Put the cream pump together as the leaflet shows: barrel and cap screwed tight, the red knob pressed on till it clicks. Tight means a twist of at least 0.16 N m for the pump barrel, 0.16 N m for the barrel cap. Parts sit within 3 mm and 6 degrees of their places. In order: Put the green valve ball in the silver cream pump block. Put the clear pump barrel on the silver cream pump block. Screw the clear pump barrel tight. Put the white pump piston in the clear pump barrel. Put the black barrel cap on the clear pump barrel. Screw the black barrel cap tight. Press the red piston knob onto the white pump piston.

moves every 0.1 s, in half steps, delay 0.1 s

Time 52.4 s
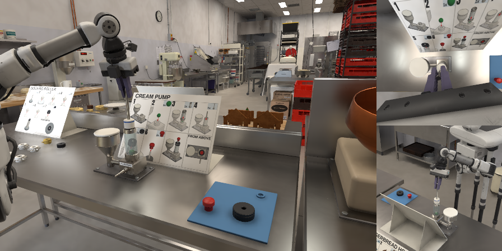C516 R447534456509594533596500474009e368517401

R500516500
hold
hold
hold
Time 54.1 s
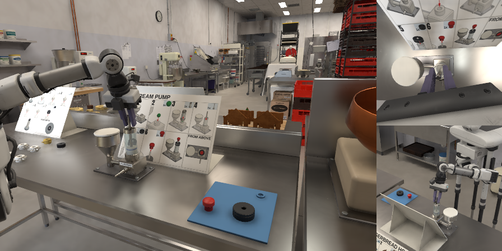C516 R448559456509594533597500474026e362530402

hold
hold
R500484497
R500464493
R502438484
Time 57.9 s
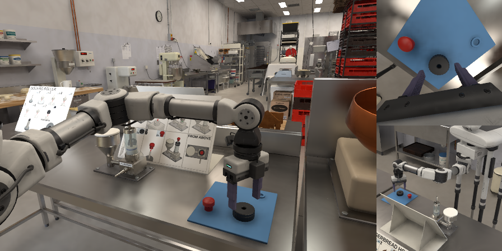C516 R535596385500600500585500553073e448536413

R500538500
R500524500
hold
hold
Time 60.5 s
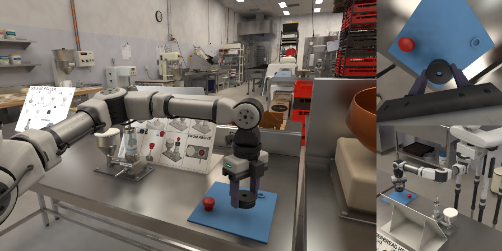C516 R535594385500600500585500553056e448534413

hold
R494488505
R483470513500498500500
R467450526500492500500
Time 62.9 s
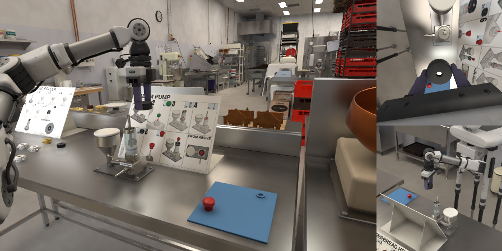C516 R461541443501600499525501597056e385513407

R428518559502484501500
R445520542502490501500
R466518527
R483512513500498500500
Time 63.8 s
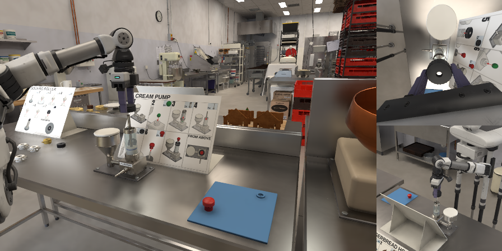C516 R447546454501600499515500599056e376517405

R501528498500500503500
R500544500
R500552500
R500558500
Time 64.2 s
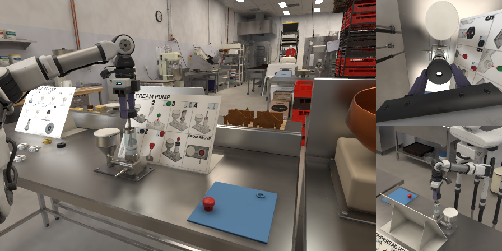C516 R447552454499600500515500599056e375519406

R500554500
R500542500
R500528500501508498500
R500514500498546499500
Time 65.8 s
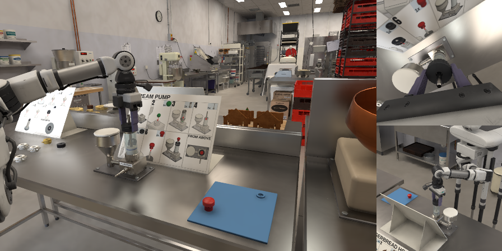C516 R447563454500600500567500426056e372526407

R503504500499620502500e503502502
R503502500498620499500e501494498
R503502500498620499500
R503502500498620499500e502502501
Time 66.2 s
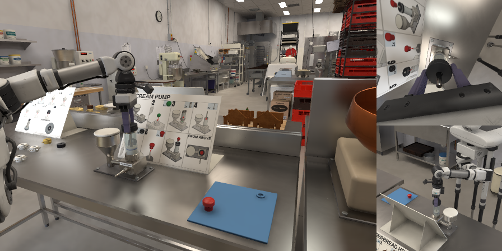C516 R447563454500600500491500400056e372526407

R503502500498620499500e502498501
R503502500498620499500
R503502500499620502500e502502501
R503502500499620502500e503496500
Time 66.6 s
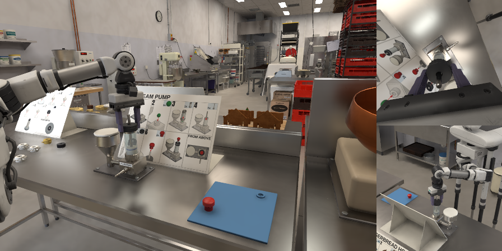C516 R447563454500600500420500440056e372526407

R503502500499620502500
R503502500497620500500e502500501
R501502498497612500500e501494498
R501502498499574502500
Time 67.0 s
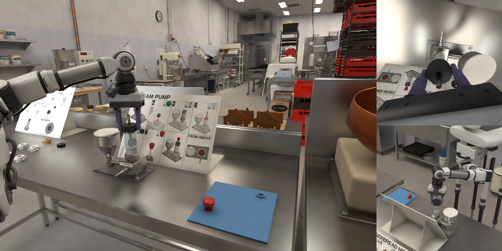C516 R447563454500600500402500518056e372527407

hold
R501502498500506500500
hold
hold
R501502498499500502514
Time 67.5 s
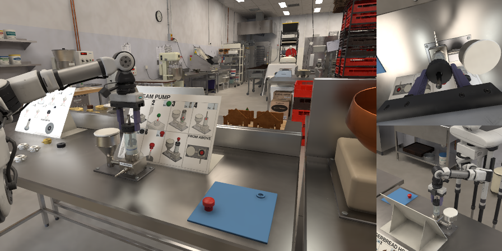C516 R447563454500600500408500540056e372526407

R501502498500500500510
hold
hold
R500500500499474502500
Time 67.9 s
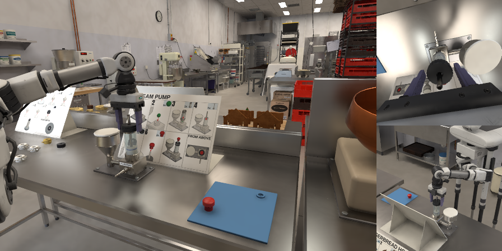C516 R447564454500600500408500540069e372526407

R500500500499430502500
R502500501500396500500
R500498500502384501500e500464486
R500498500502382501500
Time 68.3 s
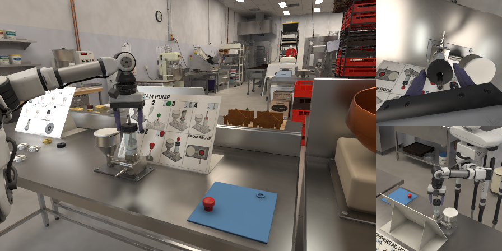C516 R447564454500600500400500490066e372524406

R500498500502382501500
R500500500500382500500e501480491
R499500502500382500500e500496497
R499500502501380498500
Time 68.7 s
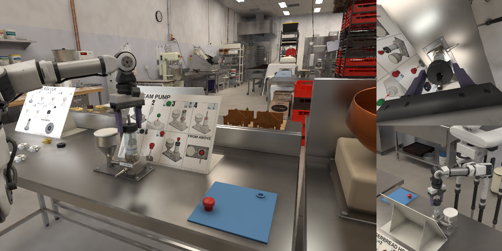C516 R447564454499600499440499420066e373517404

R500500500501380498500e496508502
R500500500502382501500
R500502500500382500500e499508504
R500500500500382500500e500500500
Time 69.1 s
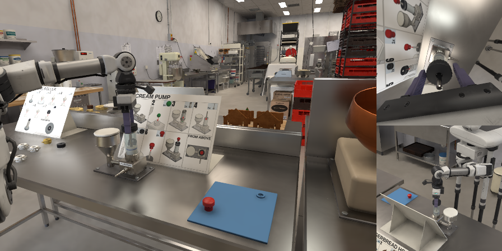C516 R447564454499600500518500402066e373517404

R500500500500382500500
R500500500502382501500e501496498
R500498500502382501500
R500502500500382500500e498510503
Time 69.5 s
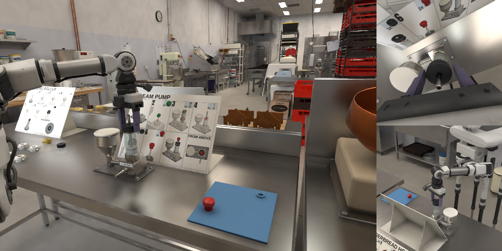C516 R447564454500600500590500456066e373516403

R499500502500382500500e499504502
R500502500500382500500e499506502
R500498500502380501500e500500500
R501500498502380501500
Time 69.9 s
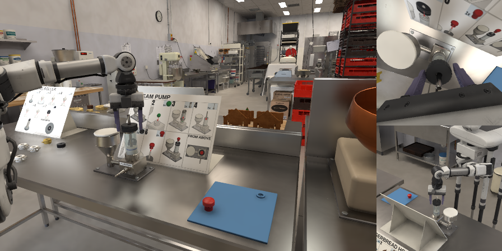C516 R447564454500600499596500526066e373517404

R500500500500382500500e499502502
R500500500500382500500e500500500
R500500500500382500500e499510504
R500500500502406501500e500506503
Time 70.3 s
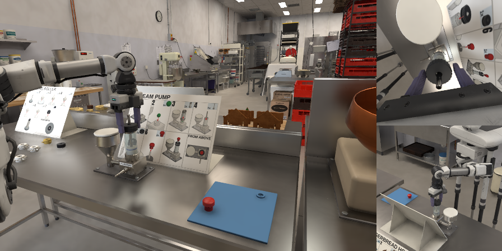C516 R447564454500600500546500589066e373517404

R500500500500450500500
hold
hold
R500500500500502500494
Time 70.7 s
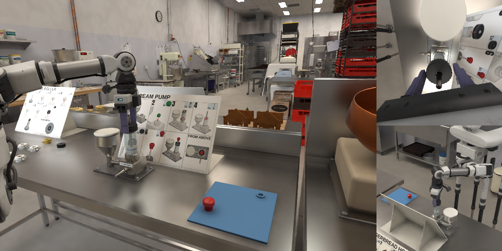C516 R447564454500600500515500599066e373518404

hold
R500500500500500500500
hold
R500500500500500500494
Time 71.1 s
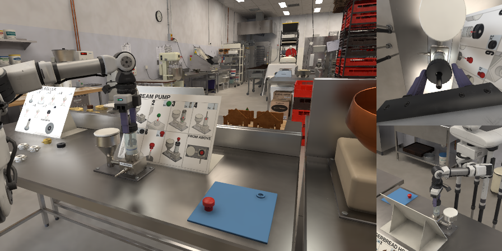C516 R447564454500600500515500599060e373518404

hold
R500500500500500500494
hold
R500500500500524500494
R500500500500568500500
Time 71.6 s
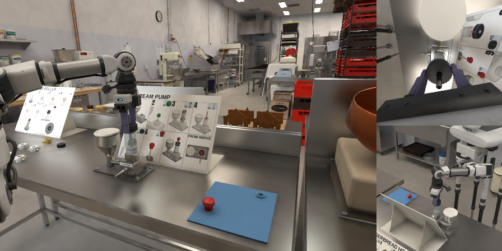C516 R447564454500600500516500599056e373518404

R500500500500604500500
R500500500500618500500
R500500500500618500500
R502500501500618500500
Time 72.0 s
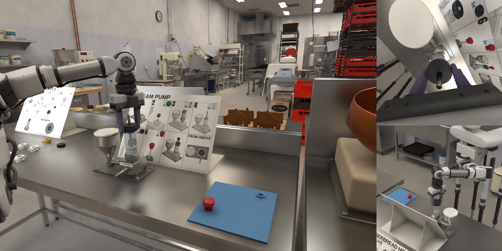C516 R447564454500600500582500557056e372523406

R502500501500618500500
R502500501498620499500e502506504
R502500501498618499500
R502500501500618500500
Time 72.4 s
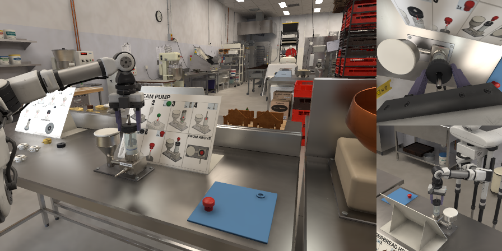C516 R447564454500600499599500488056e372526407

R503500502500618500500e501496498
R503500502498620499500
R503500502498620499500e502502501
R504500501498618499500e500494497
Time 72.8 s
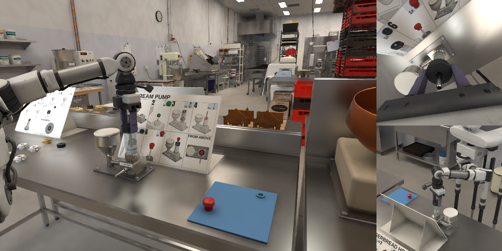C516 R447564454499600500558500419056e372526407

R504500501500618497500
R504500501498618499500e500508503
R504500501498620499500e501494498
R504500501498620499500
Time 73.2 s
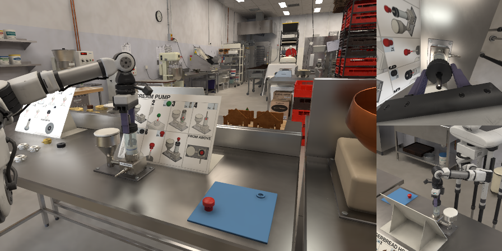C516 R447564454499600500480500402055e372527407

R504500498498618499500
R504500498497618500500e503496500
R504500498497620500500
R504500498497620500500e503502502
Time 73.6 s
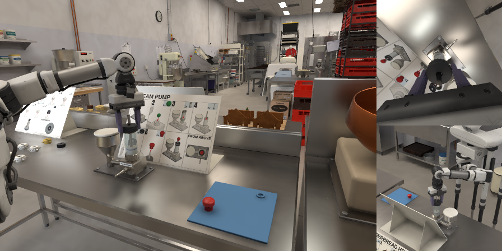C516 R447564455500600500414500448055e372527407

R504500498497620500500e503494500
R502500497499618502500
R502500497499594502514
R501500498499550502511
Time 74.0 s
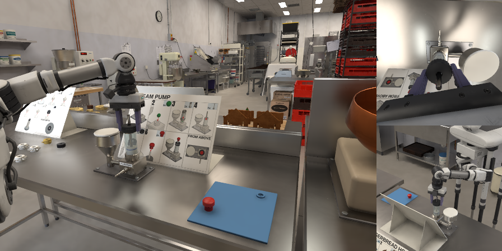C516 R447564455500600500406500533055e372528408

hold
hold
hold
hold
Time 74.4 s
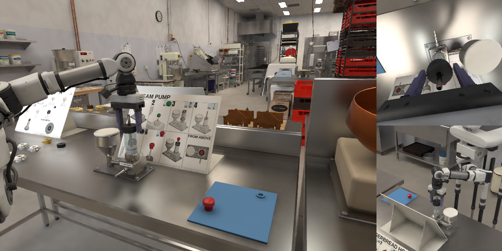C516 R447564454500600500408500540066e372528408

R500500500500476500500
R500500500500432500500e499478492
R500500500500396500500
R498500499500382500500
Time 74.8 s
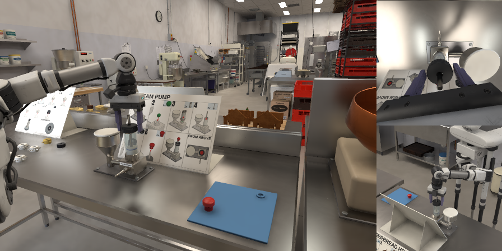C516 R447564454500600499401500511066e372526407

R500500500502382501500
R500500500500382500500
R500500500500382500500
R500500500500382500500e501478491
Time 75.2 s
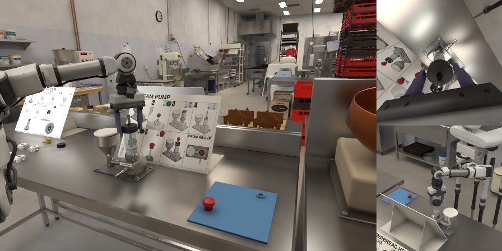C516 R447564454500600499425499434066e373520405

R500500500502382501500e500494497
R500500500502382501500
R500500500500382500500e499504502
R500498500500380500500
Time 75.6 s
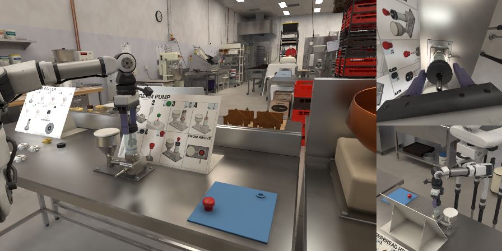C516 R447564454499600500497500400066e373517404

R500500500501380498500e498508503
R500500500502382501500e498502499
R500502500500382500500
R500500500500382500500e500500500
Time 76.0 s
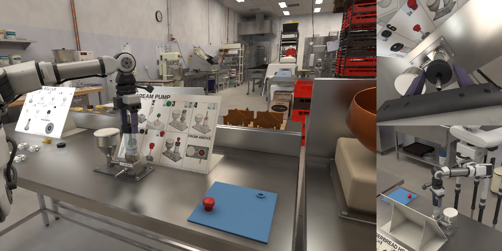C516 R447564454500600499572500431066e373518404

R500498500502382501500
R500500500502382501500e499508504
R500498500502382501500e500502500
R500502500500382500500e499504502
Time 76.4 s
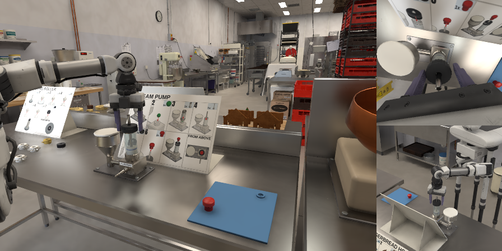C516 R447564454500600500600500506066e373517404

R500500500500382500500e500500500
R500500500500382500500e501496498
R500500500500382500500e499506502
R500500500502380501500
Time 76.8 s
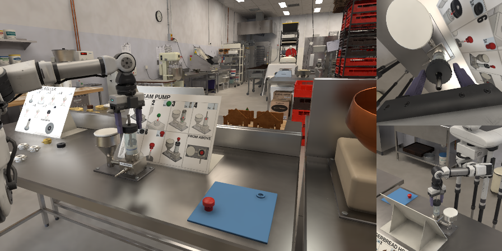C516 R447564454500600500563500577066e373517404

R500500500500406500500e502490497
R500500500500450500500
hold
R500500500
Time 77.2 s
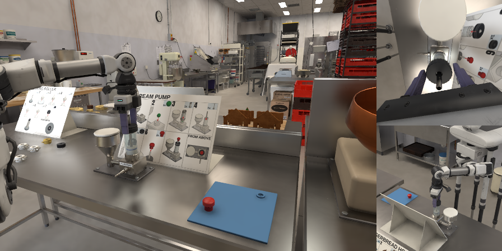C516 R447564454500600500515500599066e373516403

hold
R500500500500500500494
R500500500
hold
R500500500500500500494
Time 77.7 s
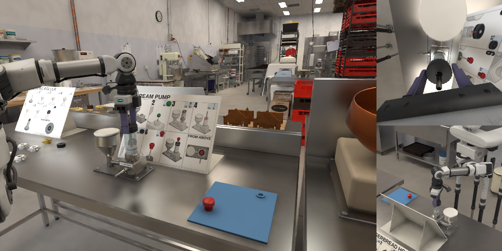C516 R447564454500600500515500599060e373516403

hold
R500500500500500500494
hold
R500500500500500500494
R500500500500508500500
R500500500500546500500
R500500500500588500500
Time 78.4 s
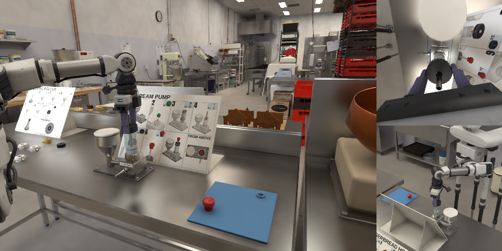C516 R447564454500600500516500599056e373516403

R500500500500614500500
R500500500500618500500
R500500500500618500500
R502500501500618500500
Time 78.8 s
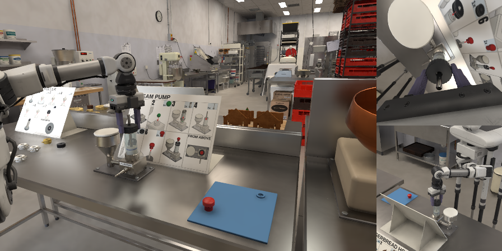C516 R447564454500600500576500565056e372521405

R502500501500620500500
R502500501498620499500
R502500501498618499500e502506504
R503500502500618500500
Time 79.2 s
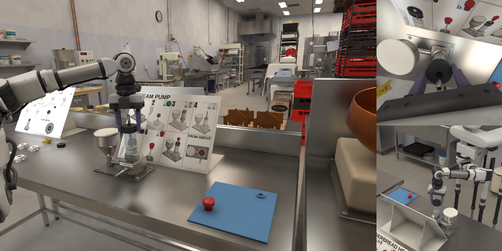C516 R447564454500600500599500488056e372527407

R503500502500618500500e503504502
R503500502498618499500e503494500
R503500502498618499500
R504500501500620500500e502502501
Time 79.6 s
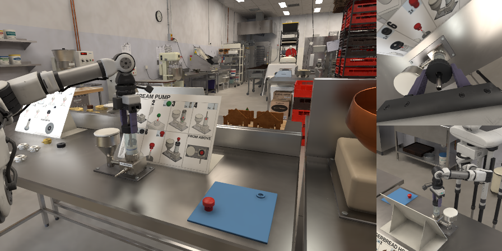C516 R447564454500600500559500419056e372527407

R504500501498620499500e503496500
R504500501498620499500
R504500501498618499500e502506504
R506500499498618499500e503494500
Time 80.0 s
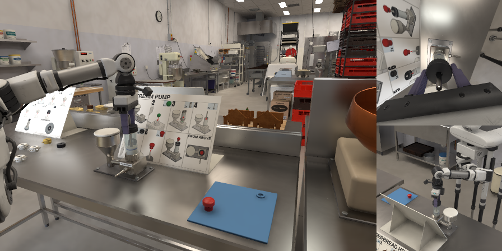C516 R447565454500600500480500402056e372527407

R504500498498618499500
R504500498497620500500e503504502
R504500498497620500500e504494501
R504500498497620500500
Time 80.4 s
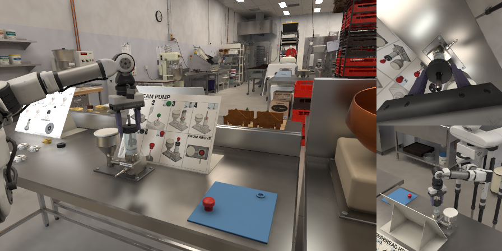C516 R447565455500600500414500449056e372527407

R502500497499618502500e503502502
R502500497499612502515e504490498
R502500497499572502510
R502500497499530502500
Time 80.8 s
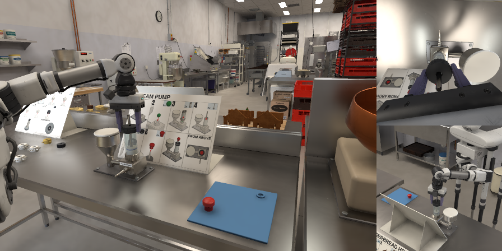C516 R447565455500600500404500527056e372527407

hold
hold
hold
R500500500500492500500
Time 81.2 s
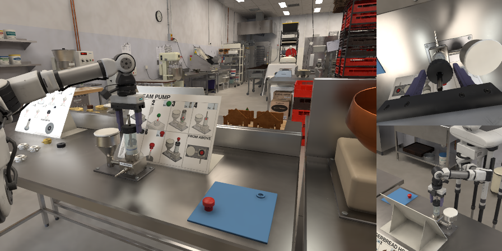C516 R447565454500600500408500540066e372526407

R499500502500454500500
R500500500500412500500
R500500500500386500500
R500500500500382500500e500464486
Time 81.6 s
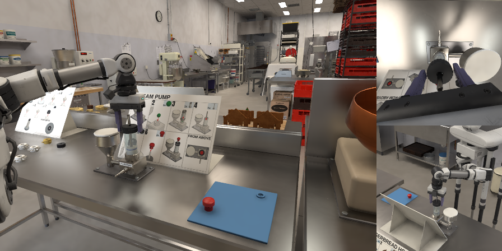C516 R447565454500600500401500511066e372524406

R498500499500382500500
R498500499500382500500
R500500500500382500500e501496498
R499500502500382500500
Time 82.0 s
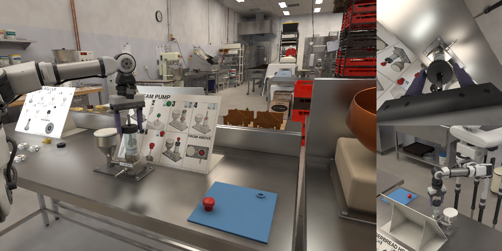C516 R447565454500600500425500434066e372517404

R499500502500382500500e499510504
R500498500502380501500
R501500498502380501500e500506503
R500500500500382500500e500504503
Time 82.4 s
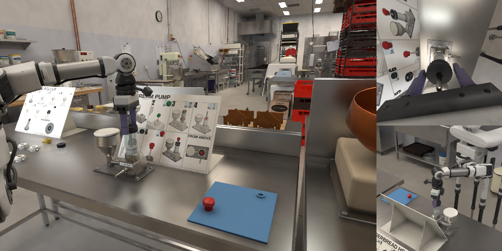C516 R447565454500600500498500400066e372518404

R500502500500382500500
R500500500500382500500e500498500
R500500500502382501500
R500500500500382500500e499506502
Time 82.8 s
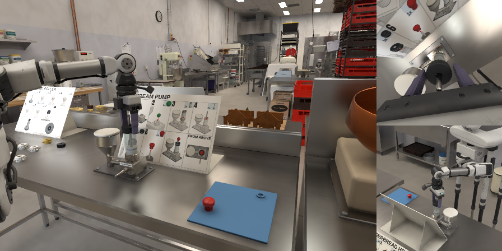C516 R447565454500600500572500431066e373517404

R500498500500382500500e499504502
R500500500500382500500e499504502
R500500500502382501500e500500500
R500500500502382501500
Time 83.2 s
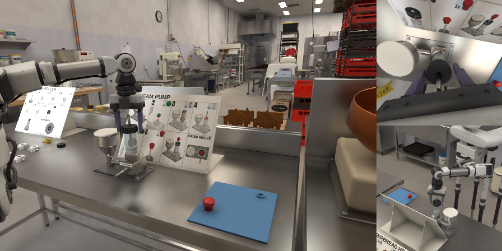C516 R447565454500600499600500506066e373517404

R500500500500382500500e499506502
R500500500500380500500e499504502
R500502500500380500500e499510504
R500500500502390501500e502500501
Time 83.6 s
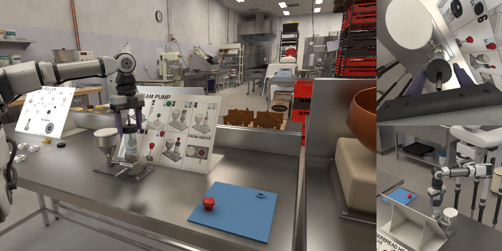C516 R447565454500600500563500578066e372518404

R500500500500428500500
R500500500500470500500
hold
R500500500500500500494
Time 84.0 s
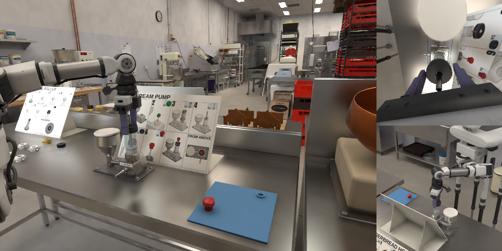C516 R447565454500600500515500599066e372518404

hold
hold
hold
hold
R500500500500500500494
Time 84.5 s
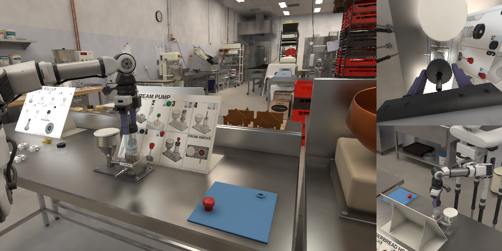C516 R447565454500600500515500599060e372518404

hold
R500500500500500500494
hold
R500500500500500500494
R500500500500508500500
